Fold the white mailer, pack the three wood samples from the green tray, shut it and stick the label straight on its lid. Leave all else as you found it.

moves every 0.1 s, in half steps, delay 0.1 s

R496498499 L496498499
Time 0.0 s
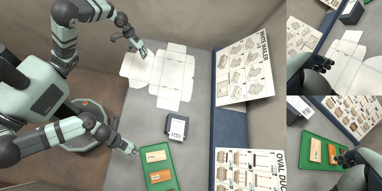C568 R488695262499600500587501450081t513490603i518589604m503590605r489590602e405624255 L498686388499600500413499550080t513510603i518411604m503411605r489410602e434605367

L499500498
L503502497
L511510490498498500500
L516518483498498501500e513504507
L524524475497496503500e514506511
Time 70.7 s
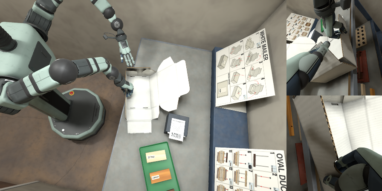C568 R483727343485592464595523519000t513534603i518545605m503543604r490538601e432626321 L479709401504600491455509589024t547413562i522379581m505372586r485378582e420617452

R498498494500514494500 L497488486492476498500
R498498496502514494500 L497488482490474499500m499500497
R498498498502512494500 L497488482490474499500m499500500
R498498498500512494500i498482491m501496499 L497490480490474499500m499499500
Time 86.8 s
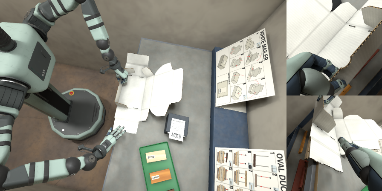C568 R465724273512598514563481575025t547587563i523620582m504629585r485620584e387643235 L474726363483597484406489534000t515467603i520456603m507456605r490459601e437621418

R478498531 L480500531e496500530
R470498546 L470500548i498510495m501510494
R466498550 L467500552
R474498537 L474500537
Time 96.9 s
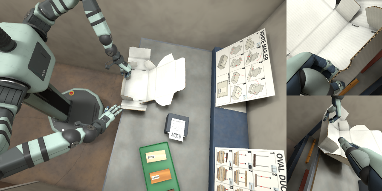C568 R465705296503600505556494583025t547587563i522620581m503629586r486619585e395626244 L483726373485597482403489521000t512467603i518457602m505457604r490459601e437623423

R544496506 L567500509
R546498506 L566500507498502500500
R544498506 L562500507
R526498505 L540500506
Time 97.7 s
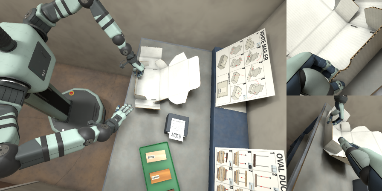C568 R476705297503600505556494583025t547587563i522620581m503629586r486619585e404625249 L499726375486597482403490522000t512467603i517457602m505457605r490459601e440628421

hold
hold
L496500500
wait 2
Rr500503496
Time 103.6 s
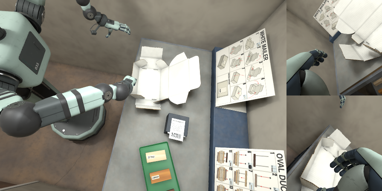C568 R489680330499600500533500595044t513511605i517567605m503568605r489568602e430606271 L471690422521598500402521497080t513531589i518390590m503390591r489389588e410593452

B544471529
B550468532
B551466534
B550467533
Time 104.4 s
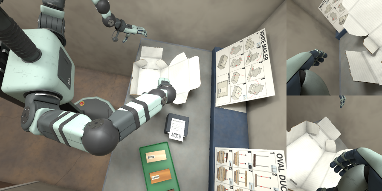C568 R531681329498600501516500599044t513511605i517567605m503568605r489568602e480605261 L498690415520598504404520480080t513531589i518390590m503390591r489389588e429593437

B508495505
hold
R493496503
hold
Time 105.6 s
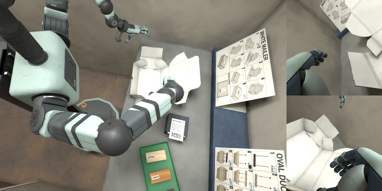C568 R534681329499600500515500599044t513511605i517567605m503568605r489568602e482605261 L499690416520598505404521479080t513531589i518390590m503390591r489389588e431593436

R498520498e504522503 L498518498e504520499
R498536500e504540503 L498536500e504538501
R498546500e504550503 L496548499e504550501
R498546500e504548503 L498548500e506548501
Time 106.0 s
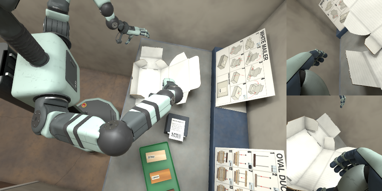C568 R534686329499600500515500599044t513511605i517567605m503568605r489568602e483612261 L499696416520598505404520479080t513531589i518390590m503390591r489389588e431600437

R498542498e502544502 L498542498e504544499
R498528498e500536502 L498526498e497532495
hold
hold
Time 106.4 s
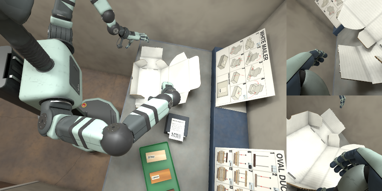C568 R534694329499600500515500599044t513511605i517567605m503568605r489568602e482619261 L499703416520598504404521479080t513531589i518390590m503390591r489389588e431606436

hold
hold
hold
R496538497t500501500r500498500
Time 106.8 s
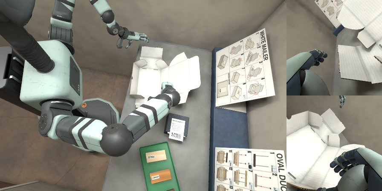C568 R534694329499600500515500599044t513511605i517567605m503568605r489568602e483618261 L499703416520598505404521479080t513531589i518390590m503390591r489389588e431606436

R496574497t500507499i500497500m500498500r500496500
R496596497t500502500i500499500r500499500
R498590500t500503500i500496500m500495500r500497500 L498502502498500500500
R496572497m500497500r500496500 L489512508489502494500
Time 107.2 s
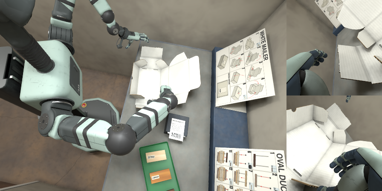C568 R534709329498600500515500599039t513515604i517566605m503566605r489566602e487627262 L499703416520598504404521479080t513531589i518390590m503390591r489389588e430606437

R496550499t500509499i500495500r500494500 L479524517477502488500t500499501i500501501m500502501r500501501
R496538501t500501500i500499500m500499500r500499500 L473530520472502486500t500498502m500501501
R496534501t500502500i500497500m500495500r500498500 L473534520470504483500t500499501m500501501r500501501e414604572
R498524500t500503500i500495500r500495500 L476534514470504483500t500498501i500501501r500502501e430584546
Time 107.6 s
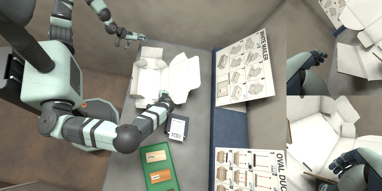C568 R533720329499600500515500599031t513519604i517562605m503563605r489562602e490632263 L496708418527595488406524477080t513530590i518391591m503391592r489390589e414624453

Rm500495500r500495500 L478534513472504484500t500494504i500504502m500502501r500502502e453562527
Rt500504500i500495500m500495500r500495500 L482534511472504486500t500499502i500502502m500502502e475550518
R499498496t500503500i500495500m500495500r500495500 L490534511472504484500t500497502i500502502m500502501r500501501e489552517
Rt500503500i500495500m500495500r500495500 L512536504474504486500t500503498i500499500r500501501e502568516
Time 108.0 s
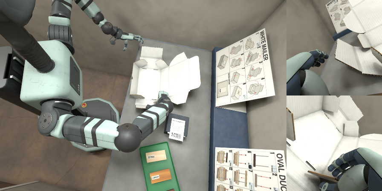C568 R533722329499600500515500599021t513522604i517556605m503556605r489556602e490633264 L493715420537587468408529474080t513527593i518394593m503392593r490392590e408636458

Rt500503500i500495500m500495500r500495500 L533536495479502489500t500499500i500502501m500501501e502588516
Rt500499500i500495500m500495500r500501500 L542524492487500494500t500493505i500506503m500503502e500584510
Ri500495500m500495500 L539512494t500501500i500501501m500499500e511548506
Ri500495500m500495500 L536504491500500498500i500498499m500499500e543510498
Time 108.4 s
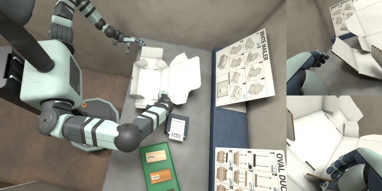C568 R533722329499600500515500599014t513524604i517550605m503550605r489554602e490633264 L500721420542580457410532471080t513524595i518397595m503395595r490393591e409650460

Ri500495500m500494500 L536504487t500504497
Ri500494500m500498500 L526498474503498492500
Rt501511498i500495498m500497498r500498500 L505492456507494483500
Rt502524492i499490494m501494496r500497499 L486486443510490473500
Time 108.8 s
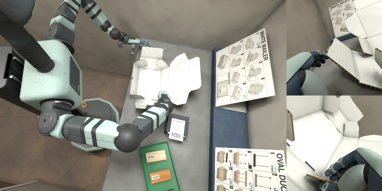C568 R533722329499600500515500599010t513522604i517544606m503546606r489555602e490633264 L506722416545579459411536471080t513528592i518394593m503393594r490393591e420650459

Rt504532486i499486491m501490494r500495498 L479482440510488471500
R492502501501500496500t503526488m501489494 L482484443508490475500m500501500
R481506507500500490500t502517493i500489494m501490495r500498500 L492484446509494479500
R472512512498500486500i499488494 L509484451508504489500t500499501r500502501
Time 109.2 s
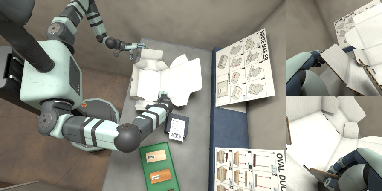C568 R533722330501600501515499599000t513532603i517541603m504545605r489550600e489632263 L504719405562571467422553467080t513528592i518394593m503394594r490393591e432660456

R468516513498500486500t502520491i500486493m500491496r500499500 L529482458505516505500t500496503i500503502m500501501
R470520514498500486500t503524488i499485492m499491496r501498500 L539482469508520511500t500494504i500504503m500502501r500505504
R472522512498500486500e504510503 L532486478511516510500t500494504i500505503m500503502
R474526512498500486500t503525488i499482491m500491496r500498500 L523490481512514504500t500494503i500504502m500503501r500505504
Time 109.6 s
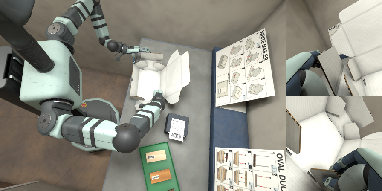C568 R527724333512599499515499599000t514532603i517541604m503542604r490549601e489631263 L509716398557575466418553478080t512524595i517397595m503395595r490396594e436652454

R476528513498500486500m501492497 L521492481512512502500t501494503i500504502m500503501
R480524509500498490500 L517494480512514500500t502494503i500504502m500502501r500503501
R487514504t501525488i498480489m502495498r500498500 L509496481512520500500t502494503m500502501
R490510498500500500500 L503498482512526502500t503493504i500504502m500503502r500502501
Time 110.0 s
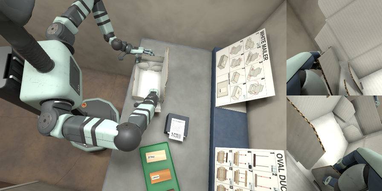C568 R524727335521598499514498599000t514532603i517541605m503540603r490547601e490632264 L513715395553578467416553491080t510518598i517401597m503399597r490401597e439647452

L500500484512528502500t503491504i500505503m500504503r500502502
Rr500498499 L500502484514526504500t503490504i500506503m500504503r500502502
L501506482517522509500t503490503i501506503m500504502r500503502
L501508482521520511500t502490503i501507503m500504502r500503502
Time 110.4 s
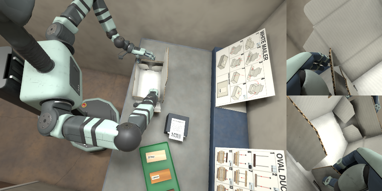C568 R524727335522598498515498599000t514531603i518541605m504540604r490545600e490632264 L513715391545582465415551512080t511510602i517405600m503403600r490403599e440642451

L500510484522518513500t502490502i501508503m500505502r500503502
L500508488517512511500t501490501i500509503m500505502
L499504494509506505500t501490501i500510504m500505502
Rt501525487i498480488m500496498 L498502498504502503500t501491501i500510504m500505502
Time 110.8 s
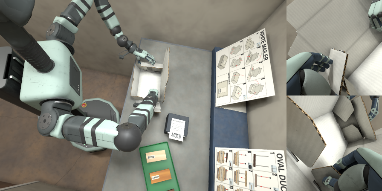C568 R524727335522598499515498599000t514531603i518541605m504540604r490544600e490632264 L513717389535589471414543527076t512498604i517409602m503409602r490406601e443636448

Lt501492501i500511504m500504502
Lt501492500i500512503m500504501r500505501
Lt501481501i500522504m500513502r500509501
Lt501487500i500520502m500513501r500511501
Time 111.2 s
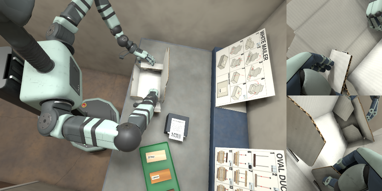C568 R524727335522598498515498599000t514531603i517541605m504540604r490544600e490632264 L513717389535589472414542528064t513492605i517414604m503415604r490410601e443635447

Lt500496500i501513501m500508500r500511501
Rm500497499 Lt500503499i501506500m500501500r500510500
Lt500504499i501505500m500501500r500509500
L498502498t500503499i501505500m500502500r500508500
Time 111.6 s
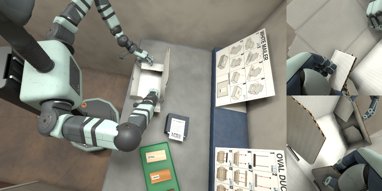C568 R524727335522598498515498599000t514531603i517541605m504540604r490544600e490632264 L513717389535589472414543528052t513489605i517423606m503424605r490424602e443636448

Li501505500m500503500r500506500
Lt500516499i501487498m500483499r500482498
L498500502495510503500t500517499i501486498m500485499r500481499
Rt501525488i498479487 L501496508487522506500t500509500i501497500m500495500r500492500
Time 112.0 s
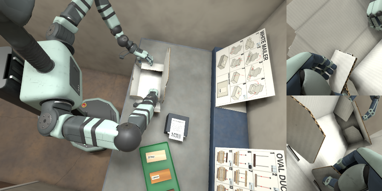C568 R524727335522598498515498599000t514531603i517541605m504540604r490544600e490632264 L513717389535589472414542528068t512498605i517417605m503417605r490419602e443635448

L497494518481520505500t501500500i500506501m500506500r500505500
L489496521480510501500t500502500i500503501m500502500r500502501
L483500520480502497500t500506499i500498500m500496500r500495500
L483502520481500495500t500501500i500500501m500499500r500499500
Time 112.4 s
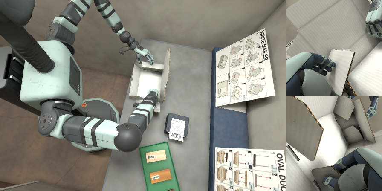C568 R524727335522598499515498599000t514531603i517541604m504540604r490544600e490632264 L512716392529585457416545532076t512505605i517415605m503416605r490416602e438639451

L481506515481496491500t500502499i500499500m500498500r500498500
Rm499498499 L480508513479492489500t501500500m500500501r499500500
L476510509482486487500t500504499i501497499m500496500r500496500
L477510505484480485500t500501500i501501500m500501500r500501500
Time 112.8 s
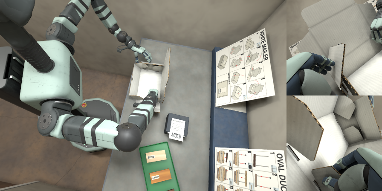C568 R524727335522598498515498599000t514531603i517541604m504540604r490544600e490632264 L508717395536576446419554522080t513507604i517413604m503414605r489413602e433647455

L481508495488472488500t500502500i501499500m500498500r500498500
L486504488493466493500t500504498i500495498m500495498r500495498
R494508499500498502500 L491500480498464498500t500508496i500491496m500491496r500491496
Rm501499500 L493498479500466500500t500505498m500497499r500498499
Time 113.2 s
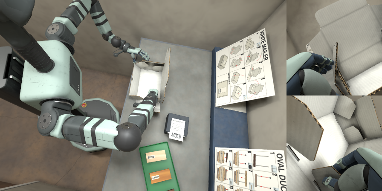C568 R524727335522598498515498599000t514531603i517541604m503540604r490544600e490632264 L505718394552569451420560500080t512512602i518408603m503410604r490409601e433656455

L503496480501474504500t502500500i501497499m500499500r500499500
L513496484501486506500t505497501i500503501m500502501r500502502
L521492485501494508500t507499499i500502501m500498499r500497499
L522490489501496508500t507499499i500503501m500499500r500499500
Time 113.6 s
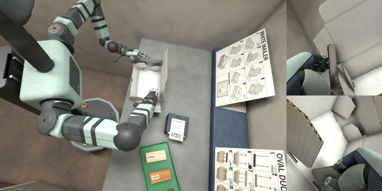C568 R524727335522598498515498599000t514531603i517541604m504541605r490544600e490632264 L506718392557572460419558488080t509515600i518404601m503407603r490407601e437657454

Ri498478486 L524488487505498509500t505502498i501499499m500496498r500496497e513476494
L526488488509504507500t503500500i501501500m500499500r500500499
L528488486511510508500t502502500i501502501r500501500
L528492486513514508500t499495503i500506503m500504501r500505503
